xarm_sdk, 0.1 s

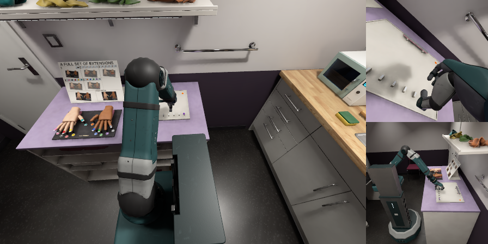R -34 -581 89, 0 0 -100, -19 -98 0, 18, tips 17 24 107, 17 70 108, 7 44 74. Base. Head -94 52. Camera -66 97 781, -4 -62 -78, -100 7 0
arm.set_servo_cartesian([-33.9, -581.1, 88.6, -179.8, -0.1, -10.7])
arm.set_gripper_position(162)
arm.move_thumb(16.6, 23.7, 106.7)
arm.move_index(16.9, 70.1, 108.0)
arm.move_middle(6.7, 43.8, 73.8)
base.move(0.0, 0.0, 0.0)
head.move(-93.8, 51.7)

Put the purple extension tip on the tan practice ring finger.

arm.set_servo_cartesian([-33.5, -581.1, 88.6, -179.8, 0.0, -10.7])
arm.set_gripper_position(164)
arm.move_thumb(16.7, 23.5, 106.7)
arm.move_index(16.9, 70.2, 108.1)
arm.move_middle(6.6, 43.9, 73.9)
base.move(-44.3, 0.0, 0.1)
